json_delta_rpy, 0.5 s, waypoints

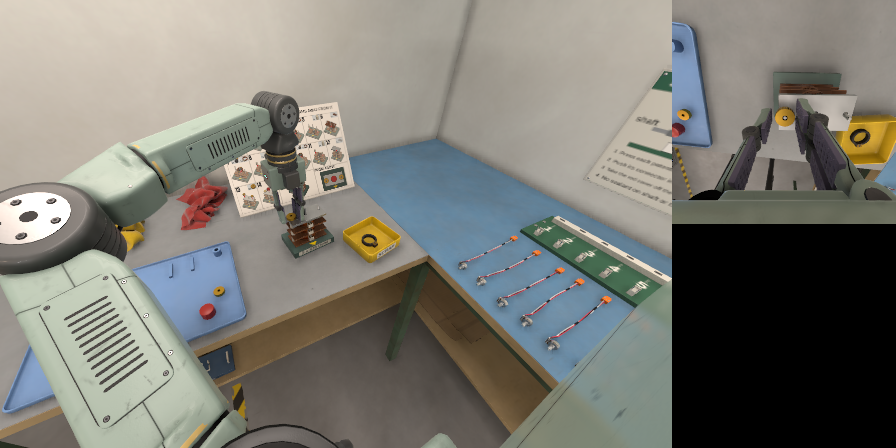R 721 -204 920, 0 0 -100, 5 -100 0, 30. Base. Camera 228 -43 1320, 65 -39 -65, -52 -86 0

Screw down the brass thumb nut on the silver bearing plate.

{"arm": {"position": {"x": -0.6, "y": -1.0, "z": 0.2}, "rotation": {"roll": -0.1, "pitch": 0.0, "yaw": 67.4}}, "base": {"forward": -0.1, "left": 0.0, "turn_left": 0.0}}
